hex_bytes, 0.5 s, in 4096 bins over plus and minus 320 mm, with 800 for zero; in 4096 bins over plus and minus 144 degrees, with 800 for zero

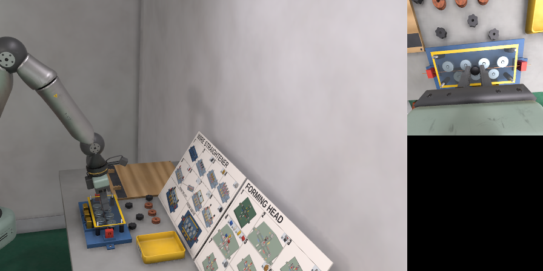R -280 745 1338, 17 98 6, 34 0 -94, 21. Base. Camera 807, 2 33 94, 100 -7 0

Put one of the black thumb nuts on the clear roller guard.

8008008008028007F9AD0800800800
